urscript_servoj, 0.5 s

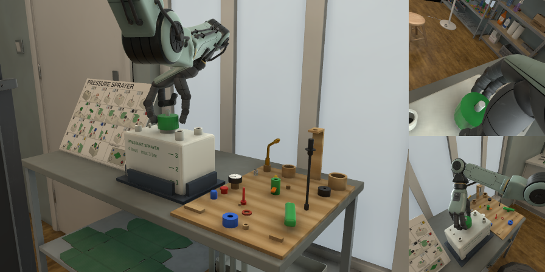R joints -73 32 67 37 -112 -89, 125 517 192, -1 -16 -99, -100 8 0, 61, tips 19 16 149, 31 97 150, 8 96 150, -13 48 80. Torso joints 813. Base. Camera 301 -458 385, -7 97 -24, 100 7 -1
servoj([-1.2762, 0.5554, 1.1656, 0.6445, -1.9514, -1.5586])
rq_move(119)
set_thumb([0.019, 0.016, 0.149])
set_index([0.031, 0.097, 0.150])
set_middle([0.008, 0.096, 0.150])
set_ring([-0.013, 0.048, 0.080])
set_torso([0.813])
set_base([0.000, 0.000, 0.0000])

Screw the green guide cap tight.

servoj([-1.2725, 0.5474, 1.1794, 0.6493, -1.9428, -1.5364])
rq_move(143)
set_thumb([0.019, 0.021, 0.149])
set_index([0.031, 0.092, 0.150])
set_middle([0.008, 0.090, 0.150])
set_ring([-0.013, 0.048, 0.079])
set_base([0.000, 0.000, 0.0005])
